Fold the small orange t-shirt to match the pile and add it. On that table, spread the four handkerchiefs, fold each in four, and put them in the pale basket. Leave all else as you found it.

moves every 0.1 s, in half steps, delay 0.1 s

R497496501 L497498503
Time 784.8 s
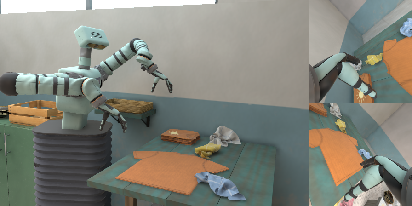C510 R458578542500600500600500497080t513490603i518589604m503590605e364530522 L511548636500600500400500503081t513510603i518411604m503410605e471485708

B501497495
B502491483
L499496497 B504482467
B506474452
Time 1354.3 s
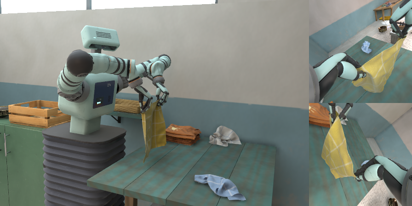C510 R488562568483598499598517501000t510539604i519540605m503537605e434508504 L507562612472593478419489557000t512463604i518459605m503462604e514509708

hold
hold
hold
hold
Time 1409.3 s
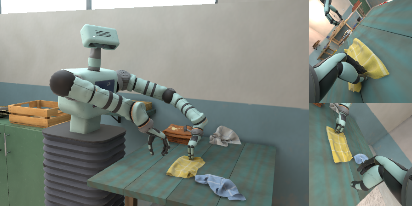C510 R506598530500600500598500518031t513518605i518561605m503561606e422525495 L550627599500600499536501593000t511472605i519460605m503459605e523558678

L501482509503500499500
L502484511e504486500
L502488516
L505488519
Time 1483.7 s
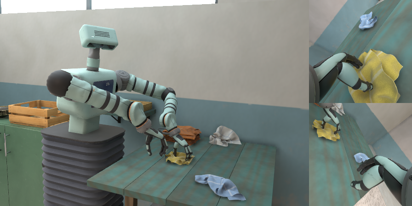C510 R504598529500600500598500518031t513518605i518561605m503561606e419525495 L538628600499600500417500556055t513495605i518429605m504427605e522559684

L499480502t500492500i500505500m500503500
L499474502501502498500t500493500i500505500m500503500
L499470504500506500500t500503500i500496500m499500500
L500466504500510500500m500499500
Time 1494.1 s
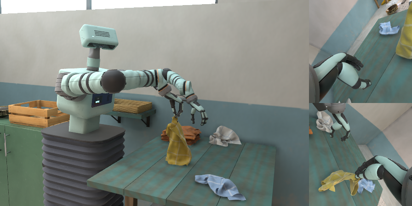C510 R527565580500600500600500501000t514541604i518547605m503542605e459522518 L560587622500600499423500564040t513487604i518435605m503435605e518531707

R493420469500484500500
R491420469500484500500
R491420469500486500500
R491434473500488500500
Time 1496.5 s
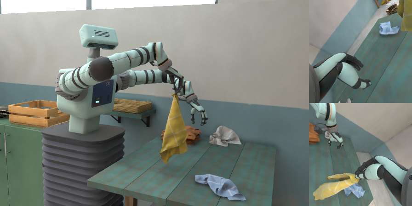C510 R525540570500600500598500518000t514541604i518547605m503542605e451513513 L560587622500600499423500564040t513487604i518435605m503435605e519531707

hold
hold
hold
hold
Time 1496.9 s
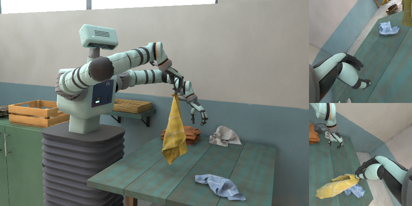C510 R525540570500600500598500518000t514541604i518547605m503542605e451513513 L560587622500600499423500564040t513487604i518435605m503435605e519531707

hold
hold
hold
hold
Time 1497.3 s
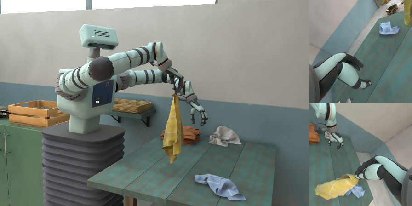C510 R525540570500600500598500518000t514541604i518547605m503542605e451513513 L560587622500600499423500564040t513487604i518435605m503435605e519531707

hold
hold
hold
hold
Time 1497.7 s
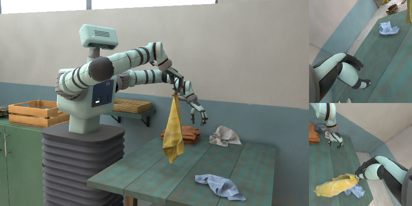C510 R525540570500600500598500518000t514541604i518547605m503542605e451513513 L560587622500600499423500564040t513487604i518435605m503435605e519531707

hold
hold
hold
hold
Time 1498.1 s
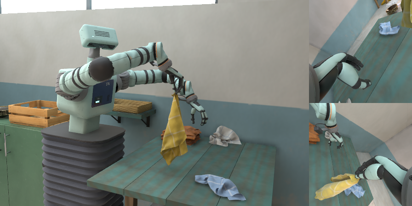C510 R525540570500600500598500518000t514541604i518547605m503542605e451513513 L560587622500600499423500564040t513487604i518435605m503435605e519531707

hold
hold
hold
hold
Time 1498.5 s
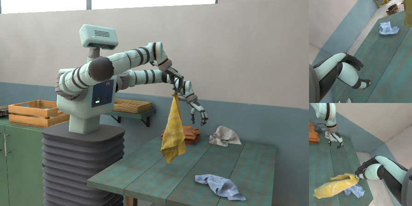C510 R525540570500600500598500518000t514541604i518547605m503542605e451513513 L560587622500600499423500564040t513487604i518435605m503435605e519531707

hold
hold
hold
hold
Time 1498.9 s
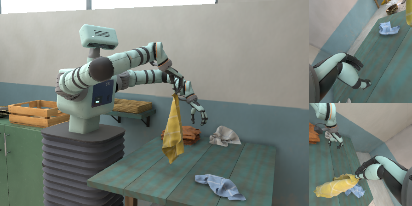C510 R525540570500600500598500518000t514541604i518547605m503542605e451513513 L560587622500600499423500564040t513487604i518435605m503435605e519531707

hold
hold
hold
hold
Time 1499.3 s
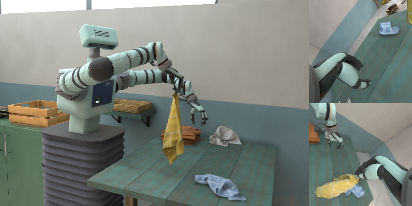C510 R525540570500600500598500518000t514541604i518547605m503542605e451513513 L560587622500600499423500564040t513487604i518435605m503435605e519531707

hold
hold
hold
hold
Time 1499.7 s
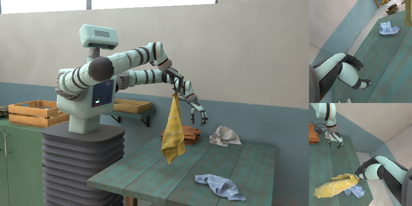C510 R525540570500600500598500518000t514541604i518547605m503542605e451513513 L560587622500600499423500564040t513487604i518435605m503435605e519531707

hold
hold
hold
hold
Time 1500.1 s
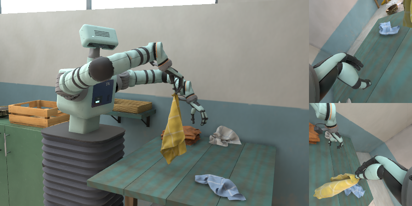C510 R525540570500600500598500518000t514541604i518547605m503542605e451513513 L560587622500600499423500564040t513487604i518435605m503435605e519531707

hold
hold
hold
hold
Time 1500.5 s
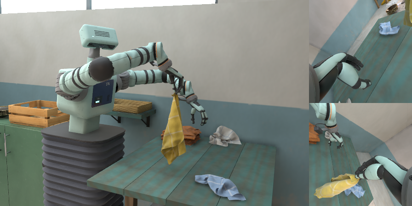C510 R525540570500600500598500518000t514541604i518547605m503542605e451513513 L560587622500600499423500564040t513487604i518435605m503435605e519531707

hold
hold
hold
hold
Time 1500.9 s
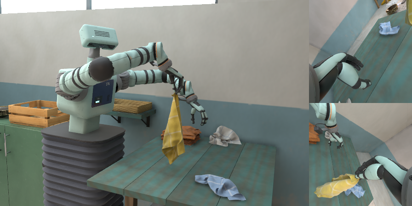C510 R525540570500600500598500518000t514541604i518547605m503542605e451513513 L560587622500600499423500564040t513487604i518435605m503435605e519531707

hold
hold
hold
hold
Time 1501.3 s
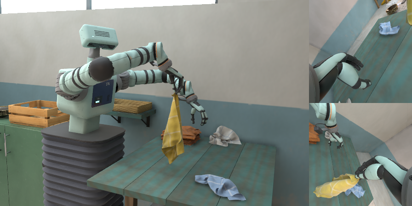C510 R525540570500600500598500518000t514541604i518547605m503542605e451513513 L560587622500600499423500564040t513487604i518435605m503435605e519531707

hold
hold
hold
hold
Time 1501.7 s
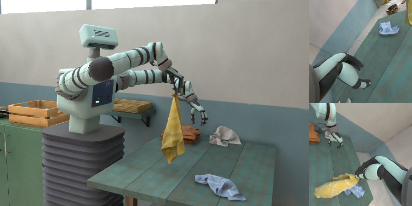C510 R525540570500600500598500518000t514541604i518547605m503542605e451513513 L560587622500600499423500564040t513487604i518435605m503435605e519531707

hold
hold
hold
hold
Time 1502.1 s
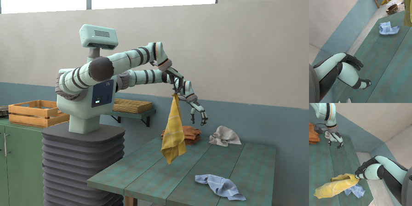C510 R525540570500600500598500518000t514541604i518547605m503542605e451513513 L560587622500600499423500564040t513487604i518435605m503435605e519531707

hold
L495492492496500505500t500499500i500501500m500501500
L491486484490500509500
L487482473483500515500t500494500i500504500m500502500
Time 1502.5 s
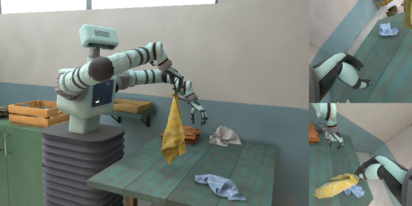C510 R525540570500600500598500518000t514541604i518547605m503542605e451513513 L559586620497600496423500564039t513487604i518435605m504435605e519531707

L483480466478500519500t500498500i500502500m500502500
L484482464476500518500t500498500i500502500m500501500
L483484466476500518500t500495499i500504499m500503499
L483488466475500520500t500499500i500502500m500501500
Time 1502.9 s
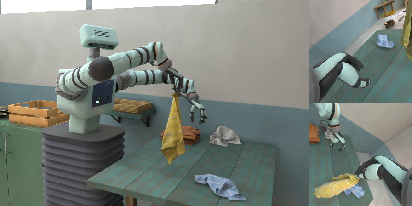C510 R525540570500600500598500518000t514541604i518547605m503542605e451513513 L556582612482596479423500564032t513483604i518439605m504437605e519532705

L483490466475502520500t500495500i500504500m500502500e506516490
L483494466478502519500t500502500i500499500m500500501e505516487
L483496466478500519500
L483496466475500520500
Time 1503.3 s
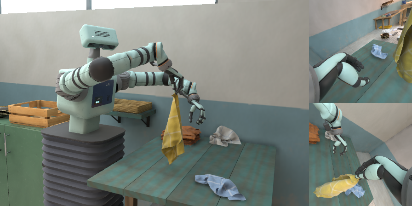C510 R525539570500600500598500518000t514541604i518547605m503542605e451513513 L552581603468587462424499564031t513482604i518440605m504438606e520536703

L481500467475500520500
L480500469476500518500
L480506469476500518500
L476512469478502519500
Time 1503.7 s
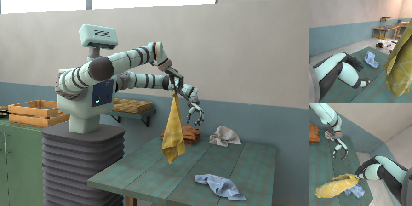C510 R525540570500600500598500518000t514541604i518547605m503542605e451513513 L548582595455572447424500565032t513483604i518439605m504438606e521544701

L472516472478502519500
L470518473476500518500
L471520476478500519500
L475518482482500514500
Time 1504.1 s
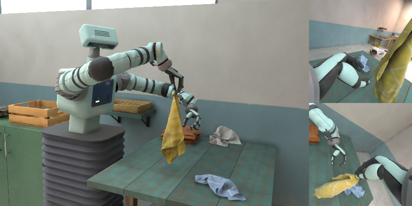C510 R524540570500600500598500518000t514541604i518547605m503542605e451513513 L542586589445555437425499566032t513483604i518439605m504438606e519556699

L482512486486500509500
L488506491
hold
hold
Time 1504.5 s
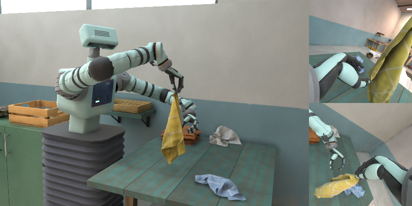C510 R525540570500600500598500518000t514541604i518547605m503542605e451513513 L540588587443548434425500566032t513483604i518439605m504438606e517562698

L497496501
hold
hold
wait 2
L493500495
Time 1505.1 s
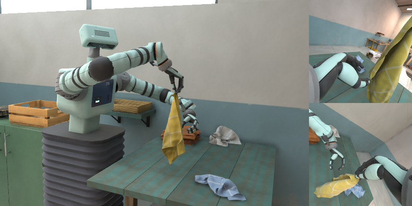C510 R525540570500600500598500518000t514541604i518547605m503542605e451513513 L540588587443548434425500566032t513483604i518439605m504438606e518562698

L491504490
L487508484
L484510481
L481512478
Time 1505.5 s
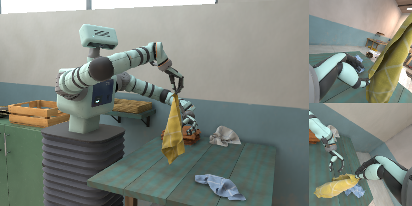C510 R525540570500600500598500518000t514541604i518547605m503542605e451513513 L537590584443548434425500566032t513483604i518439605m504438606e518563696

L481512478
L483512478e507502481
L483512478
L483514478
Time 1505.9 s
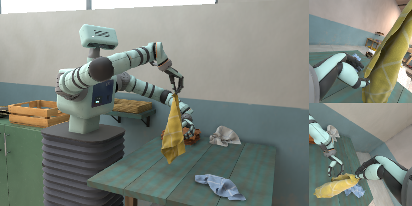C510 R524540570500600500598500518000t514541604i518547605m503542605e451514513 L534594579443548434425500566032t513483604i518439605m504438606e519563692

L485510479500500500500
L485508483
L487506489
hold
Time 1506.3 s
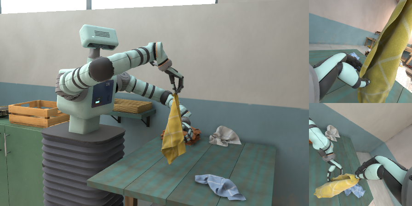C510 R524540570500600500598500518000t514541604i518547605m503542605e451514513 L531596575442548434425500566032t513483604i518439605m504438606e519564689

hold
hold
hold
hold
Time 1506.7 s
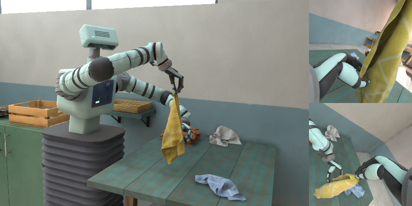C510 R525540570500600500598500518000t514541604i518547605m503542605e451514513 L531596575442548434425500566032t513483604i518439605m504438606e519564689

hold
hold
Lt500498500i500501500m500503499
Lt500496500i500504500m500506499
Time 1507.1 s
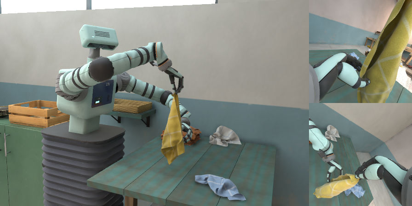C510 R524540570500600500598500518000t514541604i518547605m503542605e451514513 L531596575442548434425500566032t513483604i518439605m504439605e519564689

hold
Lt500496500i500504500m500504500
Li500504500m500504500
Lt500497500i500504500m500504500
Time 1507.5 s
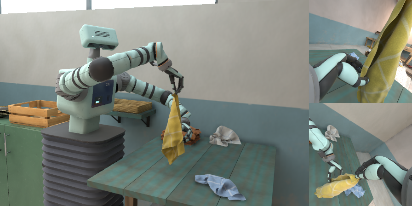C510 R524540570500600500598500518000t514541604i518547605m503542605e451514513 L531596575442548434425500566022t513479604i518444605m504445605e519564689

Lt499497500i500504500m500504500
Lt499496500i500504500m500504500
Li500504500m500504500
Lt500496500i500504500m500504500
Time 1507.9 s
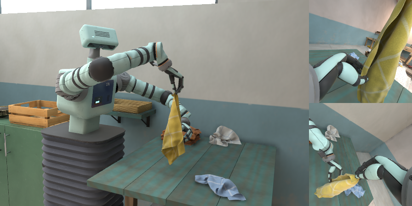C510 R524540570500600500598500518000t514541604i518547605m503542605e451514513 L531596575442548434425500566013t512475604i518449605m504450605e519564689

Lt500496500i500504500m500504500
Lt500496500i500504500m500504500
Lt500496500i500505500m500504500
Lt500496500i500505500m500505500
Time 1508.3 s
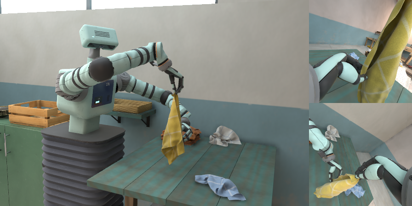C510 R524540570500600500598500518000t514541604i518547605m503542605e451514513 L531596575442548434425500566003t513470604i518454605m504455605e519564689

Lt500496500i500505500m500505500
Lt500496500i500505499m500505500
Lt500495500i500506498m500505500
Lt500493499
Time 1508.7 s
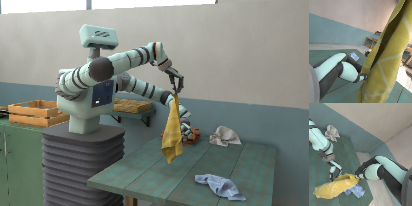C510 R524540570500600500598500518000t514541604i518547605m503542605e451514513 L531596575442548434425500566000t513469605i518458605m503459606e519564689

Li499503499m500503498
Lt501489496i498506497m500504497
Lt501488496i498508497
Lm501504498
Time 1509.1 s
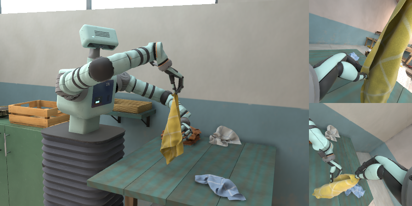C510 R524540570500600500598500518000t514541604i518547605m503542605e451514513 L531596575442548434425500566000t512468605i517458605m503461605e519564689

hold
hold
hold
hold
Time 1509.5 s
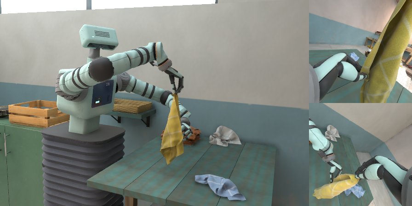C510 R524540570500600500598500518000t514541604i518547605m503542605e451514513 L531596575442548434425500566000t512468605i517459605m504461606e519564689

hold
hold
hold
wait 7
L505488510
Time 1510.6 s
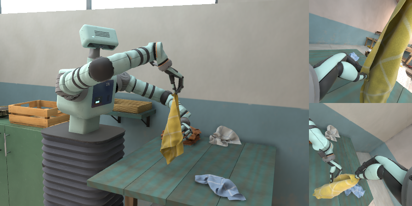C510 R524540570500600500598500518000t514541604i518547605m503542605e451514513 L531596575442548434425500566000t512468605i517459605m504461606e519564689

L511480521
L516476525
L516478525
L514478525
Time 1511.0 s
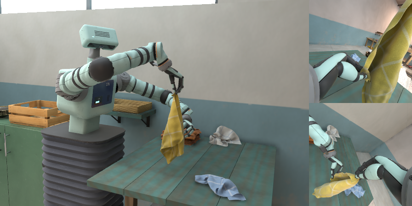C510 R524540570500600500598500518000t514541604i518547605m503542605e451514513 L535592580442548434425500566000t512468605i517459605m504461606e519563693

L515478523
L508486514
hold
hold
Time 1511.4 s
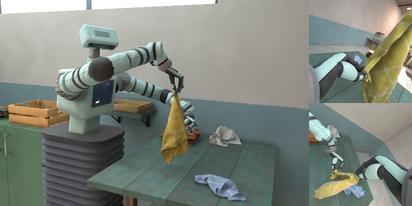C510 R525540570500600500598500518000t514541604i518547605m503542605e451514513 L537590583442548434425500566000t512468605i517459605m504461606e519562696

hold
hold
hold
hold
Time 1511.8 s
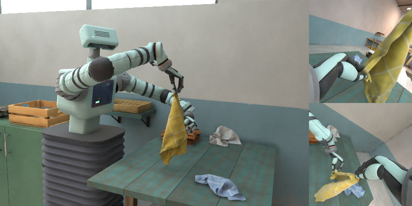C510 R525540570500600500598500518000t514541604i518547605m503542605e451514513 L537590583442548434425500566000t512468605i517459605m504461606e519562696

hold
hold
L498496499
hold
